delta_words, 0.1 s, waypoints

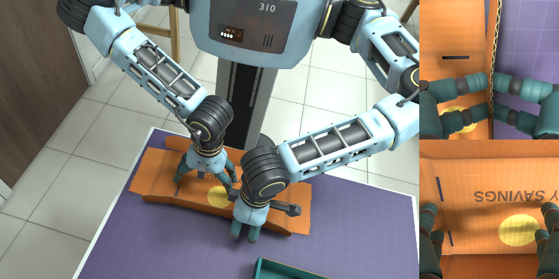R 20 652 360, 0 100 0, 97 0 -24, 112, tips 19 -66 131, 19 67 131, -19 66 131, -19 -66 131. L 111 664 261, 0 100 0, -27 0 -96, 0, tips 19 5 107, 19 -6 107, -19 -5 107, -19 7 107. Base. Camera 677, 4 81 59, 100 -5 0

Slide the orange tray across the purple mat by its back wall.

R right 6 near 2 cw 2t500501500i500500500m500500500r500500500 L right 2 near 5 cw 2t500493494i500511491m500511491r500489491 B500500500
